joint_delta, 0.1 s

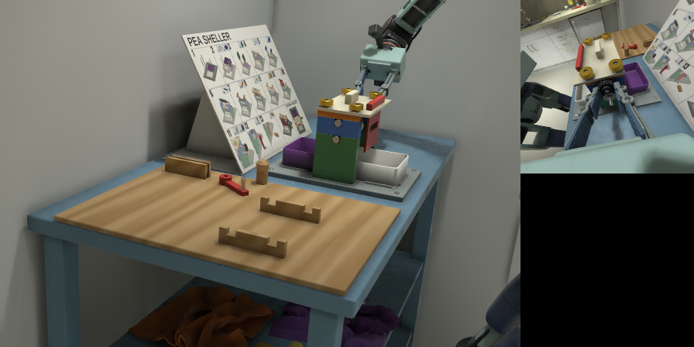R joints 54 53 14 84 30 89 -144, 439 -160 992, 0 87 -50, 100 0 1, 31. Torso joints 391. Base. Camera 116 1196 1262, 36 -88 -31, -91 -40 6

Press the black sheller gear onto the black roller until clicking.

R500499500501500499500471 B500500500
